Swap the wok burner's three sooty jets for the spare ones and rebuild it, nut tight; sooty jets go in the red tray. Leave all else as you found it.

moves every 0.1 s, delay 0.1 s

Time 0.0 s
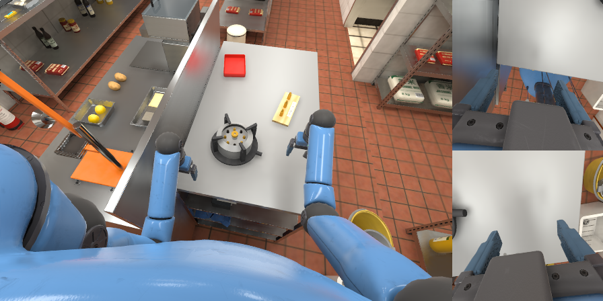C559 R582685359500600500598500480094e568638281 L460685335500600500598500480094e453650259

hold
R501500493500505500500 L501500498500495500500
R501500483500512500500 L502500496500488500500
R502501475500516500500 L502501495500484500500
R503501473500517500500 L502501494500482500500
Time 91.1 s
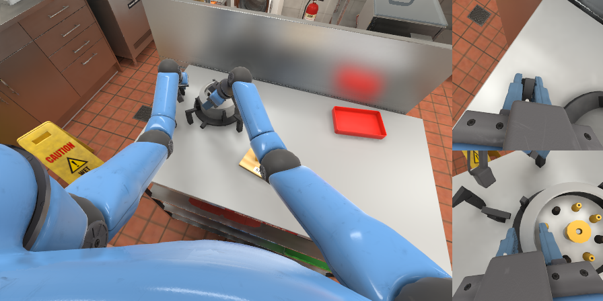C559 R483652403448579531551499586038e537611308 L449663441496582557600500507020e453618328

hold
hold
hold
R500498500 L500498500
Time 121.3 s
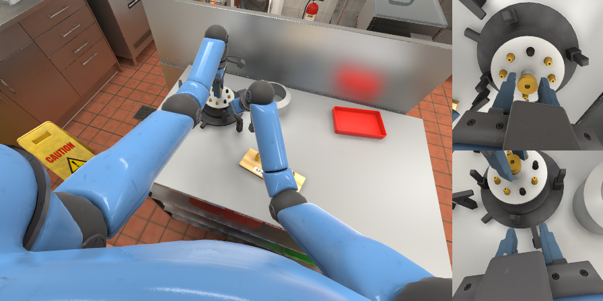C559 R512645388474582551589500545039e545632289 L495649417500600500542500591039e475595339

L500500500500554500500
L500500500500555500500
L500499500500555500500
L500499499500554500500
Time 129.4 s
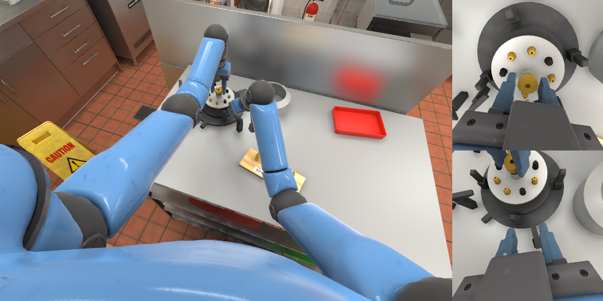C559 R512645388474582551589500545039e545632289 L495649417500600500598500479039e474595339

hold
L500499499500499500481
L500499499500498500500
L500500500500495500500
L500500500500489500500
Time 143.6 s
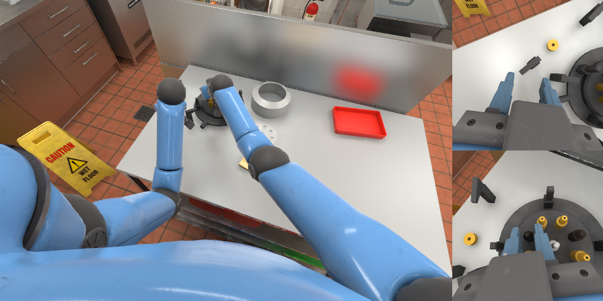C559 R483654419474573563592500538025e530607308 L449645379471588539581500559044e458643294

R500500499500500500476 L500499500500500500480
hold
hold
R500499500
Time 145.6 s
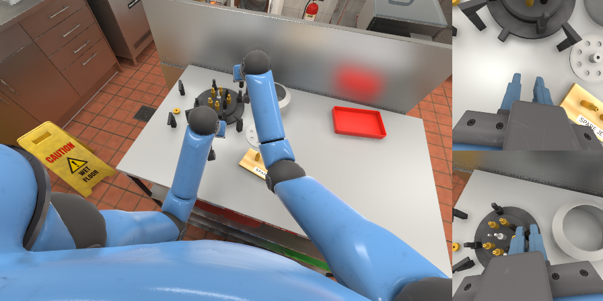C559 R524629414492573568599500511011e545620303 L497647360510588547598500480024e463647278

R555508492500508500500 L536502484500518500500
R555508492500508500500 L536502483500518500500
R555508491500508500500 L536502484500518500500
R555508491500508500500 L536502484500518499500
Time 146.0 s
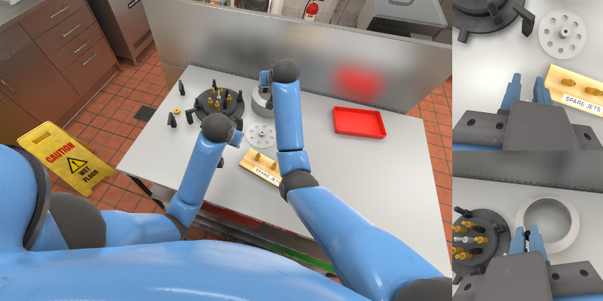C559 R549633410500573569600500499011e554626299 L513648352521588543589501454024e465647276

R555508491500508499500 L535501483500518499500
R555508492500508499500 L535501483500518500500
R554508492500508500500 L535501483499518500500
R555508491500508500500 L535501483499518499500
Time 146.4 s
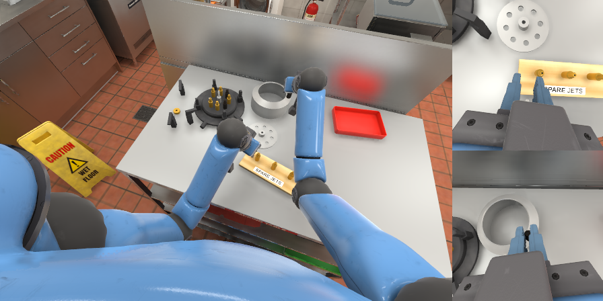C559 R573637407509573568599500487011e563629295 L529649345532588535573500431024e469647277

R555508491500508500500 L535502483500518499500
R555508491500508500500 L535502482500518500500
R554508491500508499500 L535501482500518500500
R554507491500508499500 L535501482500518499500
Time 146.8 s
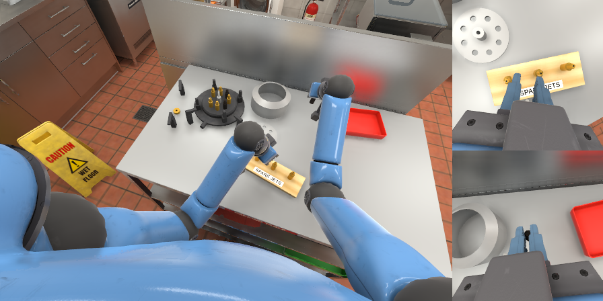C559 R598641403517573566597500475011e572630292 L544650337541588524551500414024e474645278

R555507491500508500500 L534501483500519499500
R555508491500508500500 L534501482500519500500
R554508491500508500500 L531501484500516500500
R554507491500508500500 L526501486500514500500
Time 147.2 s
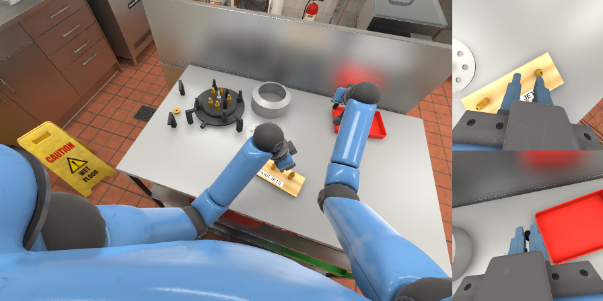C559 R622644399525573564593500464011e580628292 L559651330546588512526500403024e480643281

R554507490500508499500 L518501490500510499500
R554507490500508499500
R553508491500508500500
R551508491500508500500 L499499500
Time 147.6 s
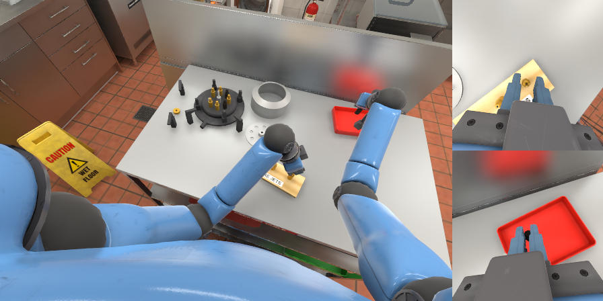C559 R647648395532573560588500453011e590624292 L564651327548588508517500401024e482642281

R541510492500506500500
R526513495501504500500
R513512498500503499500
R504505499
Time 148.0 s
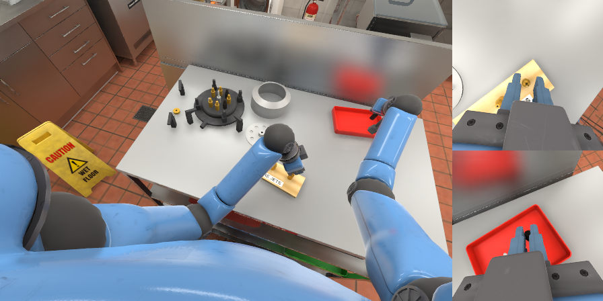C559 R660654393537573558584500446011e595621293 L564651327548588508517500401024e482642281

R499499500500500500500
hold
hold
hold
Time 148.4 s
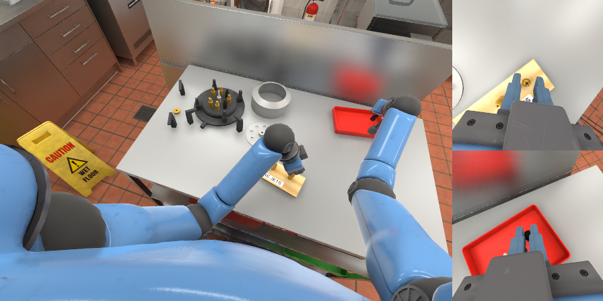C559 R660654393537573558584500446011e595621293 L564651327548588508517500401024e483642281

hold
L500500500
hold
L500500500
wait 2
R500507498 L498507498500501501500
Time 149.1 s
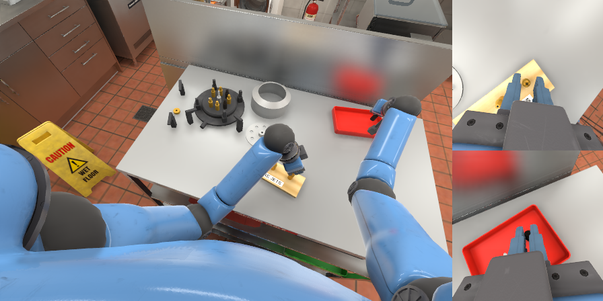C559 R660654393537573558584500446011e595621293 L564651328548588508517500401024e482642281

R499514496501500500500 L496514497
R499517497 L497517498
R500516499 L499517499
R500513499 L499515499
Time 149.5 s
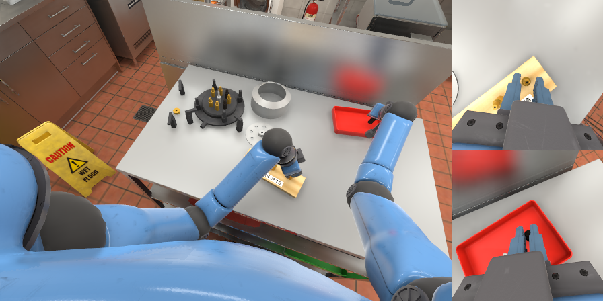C559 R660660392537573558584500446011e595623291 L563657327547588508516500401024e480644279

R500508499 L500510500
R500504500 L500504500
hold
hold
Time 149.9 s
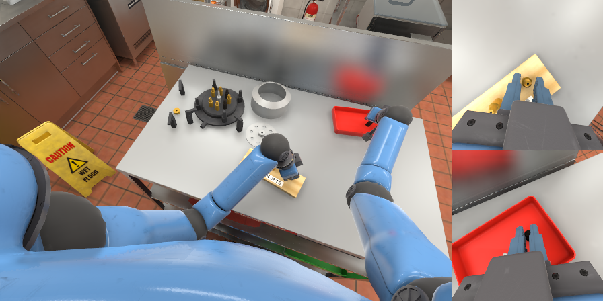C559 R660663392537572559584500446011e595623291 L563661327547588508516500401024e479644278

hold
R499502500499500500513 L500500500499500500476
hold
hold
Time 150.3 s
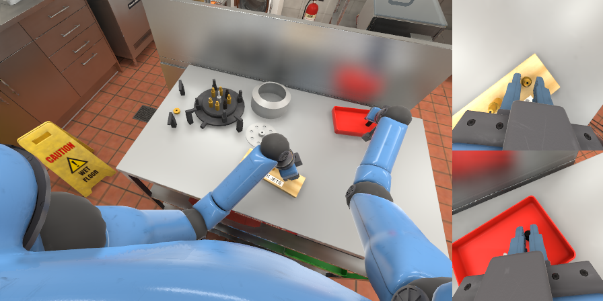C559 R660662392538572558584500446011e594623291 L563661327547588507516499401024e479644278

hold
hold
hold
R500497500 L500498500
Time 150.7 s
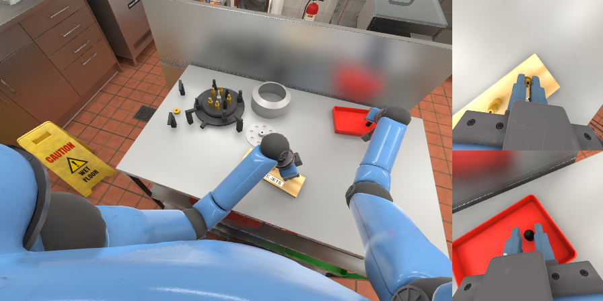C559 R660663392537572558584500446024e594623291 L563661327547588507516499401011e479644278

R500489499 L500489501500499500500
R498482499500499500500 L498478502501497500500
R489481499499496501500 L492471509501494500500
R479484499497492502500 L485468518500490500500
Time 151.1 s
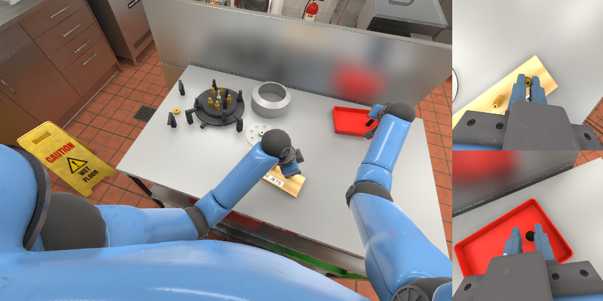C559 R658657392535573558586500449024e594623291 L561653329547588510521500402011e481643280

R466487500495489502500 L476473529499487500500
R456489499494487502500 L470480538500486500500
R450490499494485503500 L466487542500485500500
R449490498494485503500 L464490542500485500500
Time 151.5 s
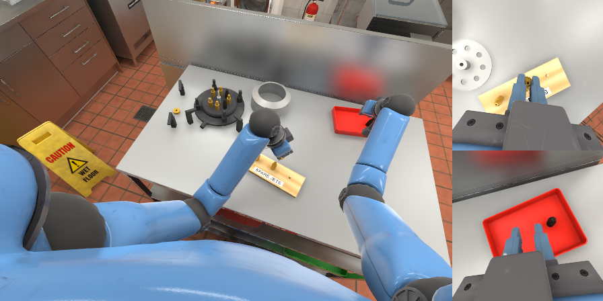C559 R640652391521579558594499466024e589626290 L549644344544588519541499409011e480641287

R449491498494485502500 L464492542501485501500
R449491497493484502500 L465493542501485501500
R450491497493485502500 L465493542500485500500
R453491498494486501500 L464492542500485500500
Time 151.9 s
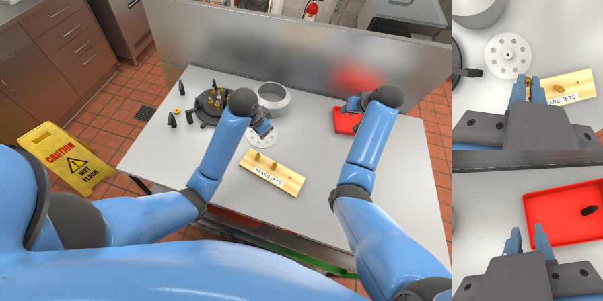C559 R618648390506585553599500489024e583628291 L533640363538588529561499421011e477639295

R463493499495488500500 L464492542500486500500
R474495499496492500500 L464493542501486500500
R487497499498496501500 L464493541501485501500
R496499499 L465492541500485501500
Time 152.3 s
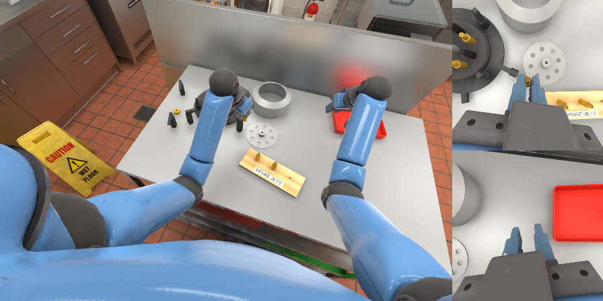C559 R606646389500588548600500501024e580628293 L517637381530588536577500436011e474636303

L465491542500485500500
L464492542501485500500
L463494541501485500500
L463496541501485500500
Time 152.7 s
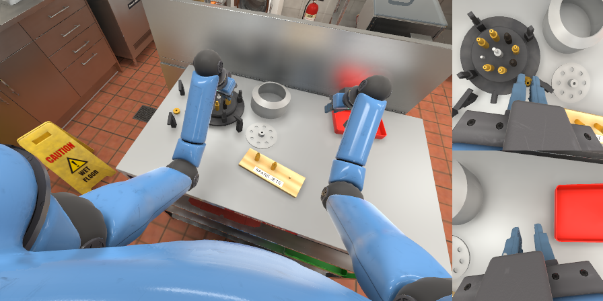C559 R606646389499588548600500501024e580628293 L501634400521588542589500455011e470629314

L464503540500485500500
L467510538500486501500
L474521529501487501500
L483529519501488500500
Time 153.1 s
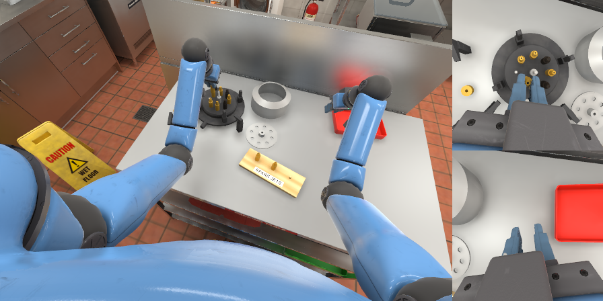C559 R606646389499587548600500501024e580628293 L487639416511588546597500476011e466624320

L491529509501491500500
L498522501500494500500
L501512498
L501504499
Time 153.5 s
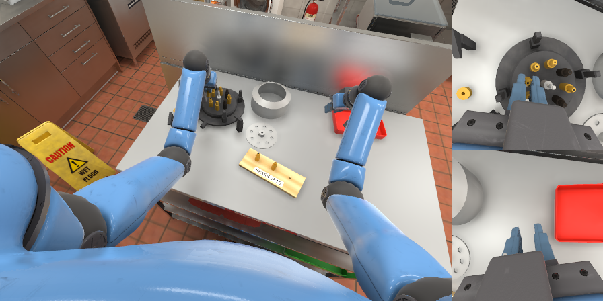C559 R606646389499587548600500501024e580628293 L484649419507588547599500485011e465626319

hold
hold
L500503499501500500500
L501506498
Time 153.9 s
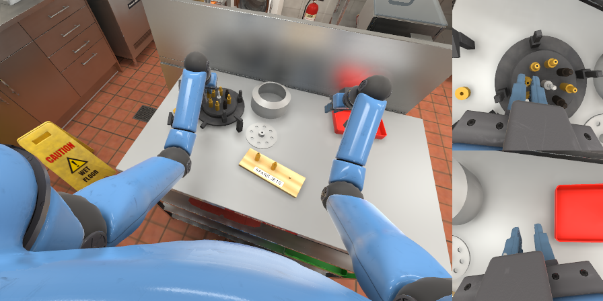C559 R606646389499588548600500501024e580628293 L484650419507588547599500485011e465627318

L501508498
L500508499
L500508500
L500507500
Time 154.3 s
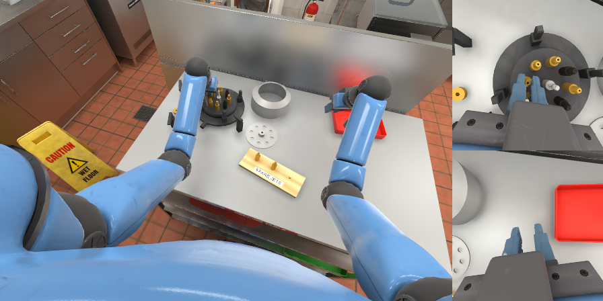C559 R606646389499587548600500501024e580628293 L484654419507588547599500485011e465628317

hold
L500501499
hold
hold
L500500500500500500513
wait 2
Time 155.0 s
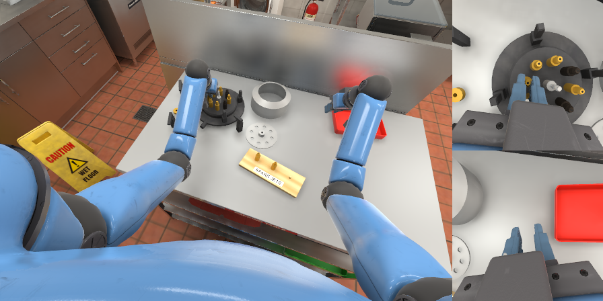C559 R606646389499587548600500501024e580628293 L484655419507588547599500485011e465628316

hold
hold
hold
R493499501500499500500 L500493499
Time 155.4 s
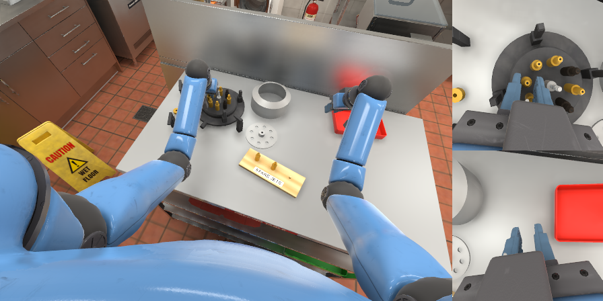C559 R606646389499588548600500501024e580628293 L484655419507588547599500485024e465628316

R480499504500496500500 L500483499
R465499507500494500500 L501477493500501500500
R455499508500492500500 L502478483500502500500
R449499509500491499500 L504485471500504500500
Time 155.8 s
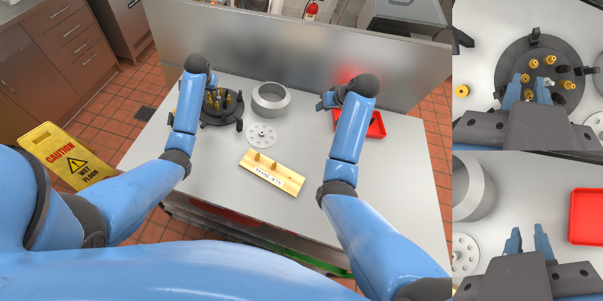C559 R592645392495588548599500510024e575628294 L485646415508588547599500484024e465628316

R448500509500491500500 L506493457500505500500
R448500509500491500500 L507498449500505500500
R449499510500491500500 L508500446500505500500
R448498510500491500500 L508502446500505500500
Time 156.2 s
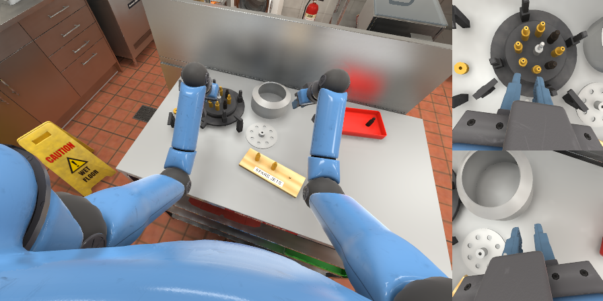C559 R569645396489588547597499524024e566627297 L488644394511587547597500476024e465638302

R448499510500491500500 L508503447499505500500
R448500510500491500500 L507502454499505500500
R448499510500491501500 L505502465500504500500
R449499509500491501500 L503502478
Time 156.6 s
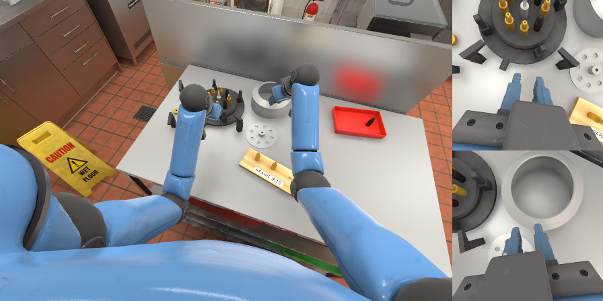C559 R545645401483588545593500537024e557624301 L491645374515587547595500470024e463644288

R449500509500491500500 L501501491
R449500510500491500500
R448499510500491500500 L500500500
R449499509500491500500
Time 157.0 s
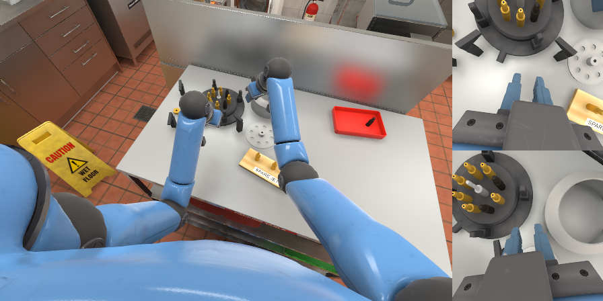C559 R522645405477588542587499549024e548618305 L491645372515587546595500469024e463645287

R450499509500492500500
R457499508501493501500
R467498506501494501500
R480499503500496500500
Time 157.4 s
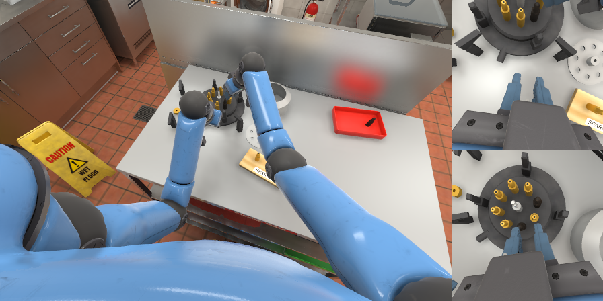C559 R504645408472588539581500559024e540610310 L491645372515587546595500469024e463645287

R493499501
hold
hold
hold
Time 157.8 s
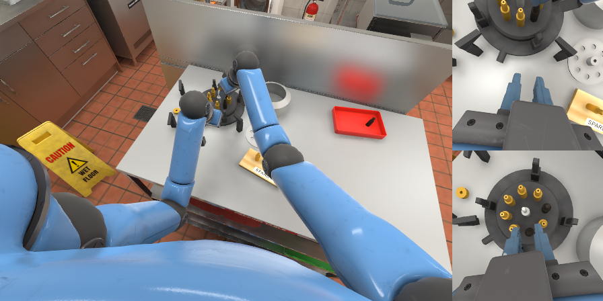C559 R501645409472588538580500560024e539609310 L491645372515587546595500469024e463645287

hold
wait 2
R500511499
R499521498500500501500
R499523498
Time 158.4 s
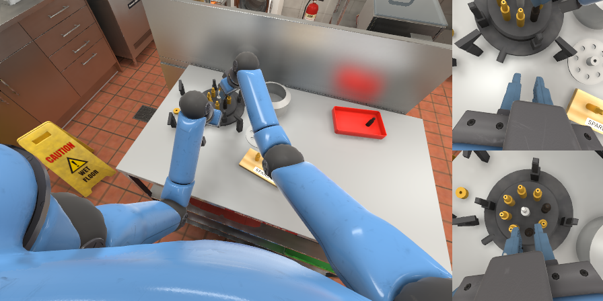C559 R501649408472588538580500560024e539610310 L491645372515587546595500469024e463645287

R500517500
R500509500
hold
hold
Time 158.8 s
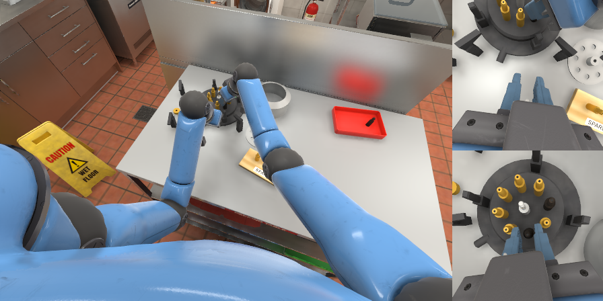C559 R501655408471588538580500560024e539611309 L491645372515587546595500469024e463645287

hold
R500500500500500500476
hold
hold
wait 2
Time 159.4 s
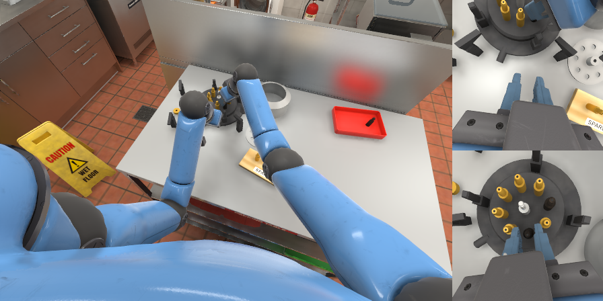C559 R501655408471588538580500560019e539611309 L491645372515587546595500469024e463645287

hold
R500497499
R500489499
R501480500
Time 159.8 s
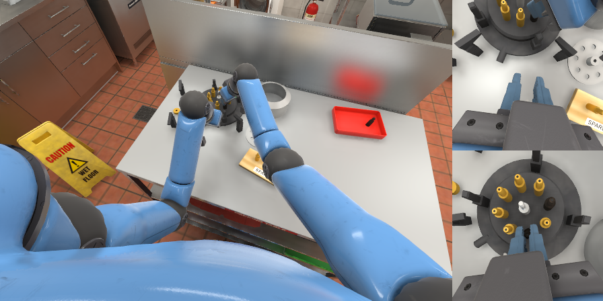C559 R501654408471588538580500560011e539611309 L491645372515587546595500469024e463645287

R506472500500503500500
R514470499500506500500 L502500499500501500500
R528474497500509500500 L511501493500503500500
R542482495500510500500 L523502486500506500500
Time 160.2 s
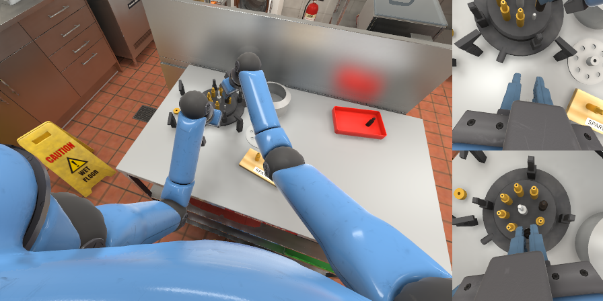C559 R506642408474588540584500555011e542612309 L492646372515587546595500468024e463645286

R551491495500511500500 L534503479500509500500
R555498495500512500500 L541504475500511500500
R556501494500512500500 L543504474500512500500
R555502494500511500500 L543504473500513500500
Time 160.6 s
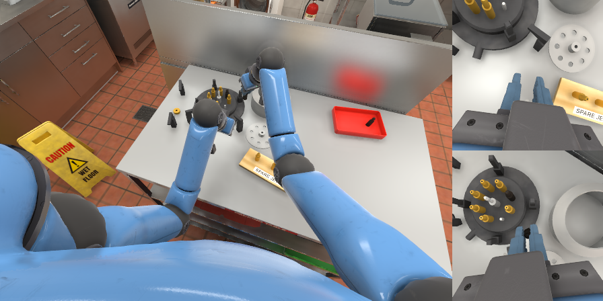C559 R528639406481588544592500539011e551618306 L508647362521588543589501455024e466646281

R555502495500512500500 L543505473500513500500
R555502494500512500500 L542505474499512500500
R555502494500512500500 L542504473499512500500
R555502494500512499500 L543504473500512499500
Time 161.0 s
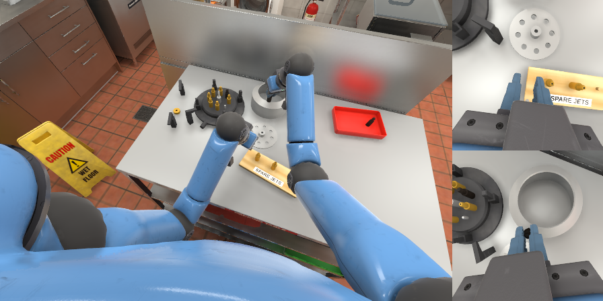C559 R553640403489587547598501522011e561622303 L527649351529588538579501439024e471646279

R556501494500511499500 L542504474500512499500
R555502494500511500500 L539504476500512500500
R555502494500512500500 L531503480500509500500
R555502494500512500500 L521502486500506499500
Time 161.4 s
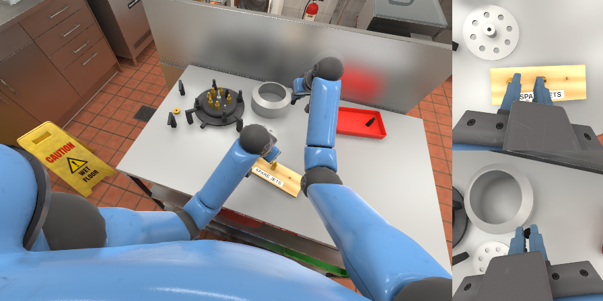C559 R578641401497587548600501504011e570623301 L545651340535588533567501426024e475645277

R555502494500512500500 L511501493
R555501494500512500500 L503500498499501500500
R555501493500512499500
R555502493500512499500
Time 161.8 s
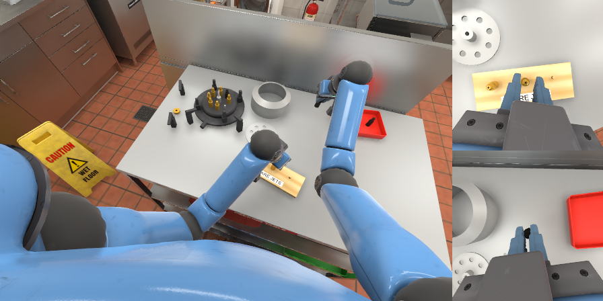C559 R603642399506588548599501486011e579622300 L549652337536588531564500423024e476645277

R555501494500511500500
R555501494500511500500
R554504493500512500500
R553507493500512500500
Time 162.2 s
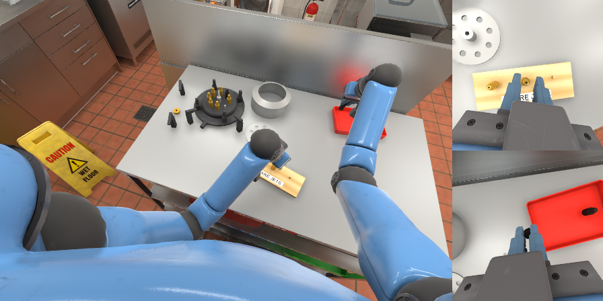C559 R627643396514588546595501469011e589617300 L549652337536588531564500423024e476645277

R547515494500511499500
R538523495500510499500
R523524497500508499500
R509521498500505500500
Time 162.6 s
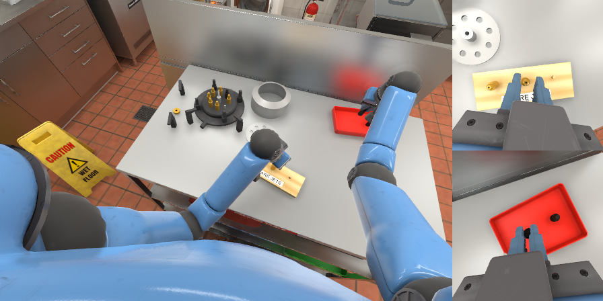C559 R647651394522588543589500454011e595614300 L549652337536588531564500423024e476645277

R501512499
R499503500501501500500
hold
hold
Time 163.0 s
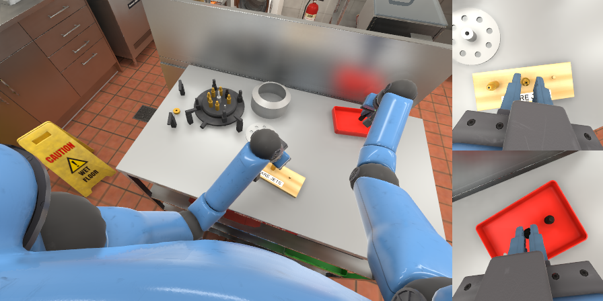C559 R648656393523588542587501451011e595614300 L549652337536588531564500423024e476645277

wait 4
R499499500
hold
hold
hold
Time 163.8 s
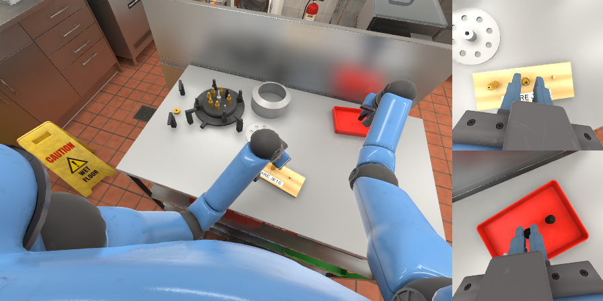C559 R648656394523588542587501451011e595614300 L549652337536588531564500423024e476645277

R500506500499500499500 L499511499
R501513500 L498521498500501499500
R500516500 L498522498
R500515499 L499517499
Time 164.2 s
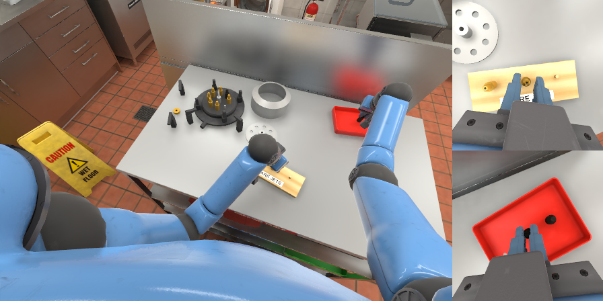C559 R648660394524588541587500451011e594614300 L548659336537588530564500423024e473646274

R500511499 L500509500
R500507500
R500503500
hold
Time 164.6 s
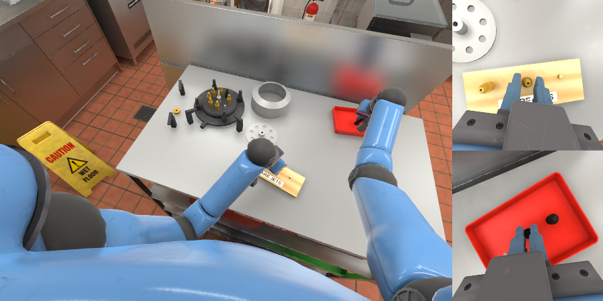C559 R648664394524587542587500451011e594615300 L548661337537588530564500423024e472647274

hold
R500501500500500500513 L500500500500500500476
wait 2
L500500500
R500500500
